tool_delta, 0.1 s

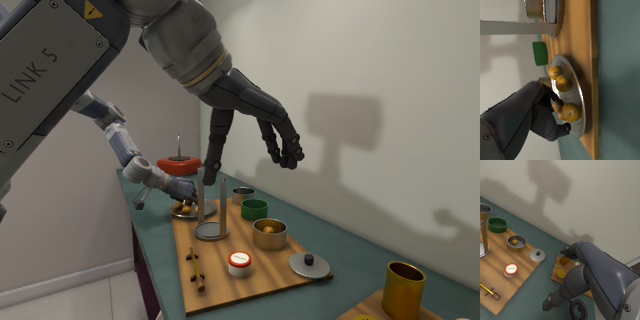R 12 69 324, 6 97 23, 86 -16 48, 96, tips 15 -12 123, 21 106 124, 4 106 125, -13 107 122, -28 104 102. L -189 322 841, 12 64 76, -98 -5 19, 27, tips 15 -18 124, 15 -76 125, 7 -43 74, -10 -40 66, -22 -39 60. Base. Camera 360, 0 18 98, 100 -2 0

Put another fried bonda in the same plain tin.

R500500500 L502500501500500500501t500500500i500500500m500500500r500500499l500500500 B500500500
